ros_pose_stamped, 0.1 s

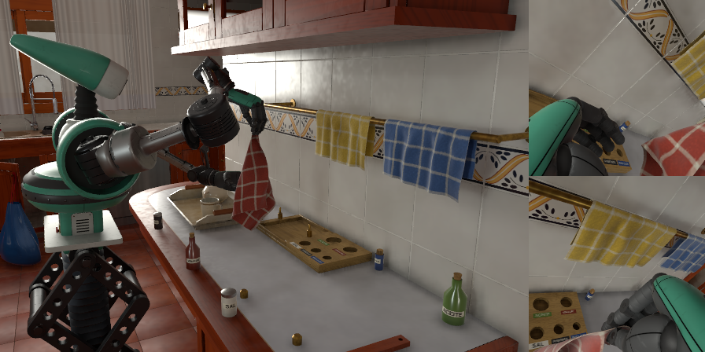R 472 -132 419, 21 1 -98, 76 -63 16, 0, tips 14 48 123, 23 53 127, 4 52 126, -12 47 121, -28 49 109. L 493 19 209, -5 -99 -13, -100 5 0, 36, tips 15 -21 124, 21 -72 125, 4 -72 125, -13 -73 122, -28 -75 109. Base. Camera -86 -1313 591, 43 87 -23, 90 -45 -1
right_pose: {position: {x: 0.4718, y: -0.1317, z: 0.4190}, orientation: {x: 0.897, y: 0.429, z: 0.098, w: 0.039}}
right_gripper: {position: 0.0000}
right_thumb: {thumb_x: 0.0141, thumb_y: 0.0484, thumb_z: 0.1233}
right_index: {index_x: 0.0227, index_y: 0.0534, index_z: 0.1266}
right_middle: {middle_x: 0.0035, middle_y: 0.0520, middle_z: 0.1258}
right_ring: {ring_x: -0.0124, ring_y: 0.0469, ring_z: 0.1212}
right_little: {little_x: -0.0279, little_y: 0.0492, little_z: 0.1087}
left_pose: {position: {x: 0.4926, y: 0.0188, z: 0.2094}, orientation: {x: 0.518, y: -0.545, z: 0.454, w: 0.477}}
left_gripper: {position: 0.0361}
left_thumb: {thumb_x: 0.0149, thumb_y: -0.0212, thumb_z: 0.1245}
left_index: {index_x: 0.0207, index_y: -0.0721, index_z: 0.1249}
left_middle: {middle_x: 0.0041, middle_y: -0.0723, middle_z: 0.1251}
left_ring: {ring_x: -0.0126, ring_y: -0.0728, ring_z: 0.1219}
left_little: {little_x: -0.0278, little_y: -0.0753, little_z: 0.1090}
base: {forward: 0.0000, left: 0.0000, turn_left: 0.000}

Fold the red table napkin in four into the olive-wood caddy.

right_pose: {position: {x: 0.4688, y: -0.1333, z: 0.4155}, orientation: {x: 0.925, y: 0.369, z: 0.087, w: 0.035}}
right_thumb: {thumb_x: 0.0208, thumb_y: 0.0831, thumb_z: 0.1022}
right_index: {index_x: 0.0183, index_y: 0.0282, index_z: 0.1143}
right_middle: {middle_x: 0.0049, middle_y: 0.0397, middle_z: 0.1192}
right_ring: {ring_x: -0.0123, ring_y: 0.0472, ring_z: 0.1216}
right_little: {little_x: -0.0278, little_y: 0.0491, little_z: 0.1087}
left_pose: {position: {x: 0.4921, y: 0.0181, z: 0.2072}, orientation: {x: 0.518, y: -0.542, z: 0.454, w: 0.481}}
left_gripper: {position: 0.0362}
left_thumb: {thumb_x: 0.0147, thumb_y: -0.0206, thumb_z: 0.1244}
left_index: {index_x: 0.0207, index_y: -0.0722, index_z: 0.1249}
left_ring: {ring_x: -0.0126, ring_y: -0.0736, ring_z: 0.1219}
left_little: {little_x: -0.0277, little_y: -0.0760, little_z: 0.1090}
base: {forward: -0.0001, left: -0.0001, turn_left: 0.000}
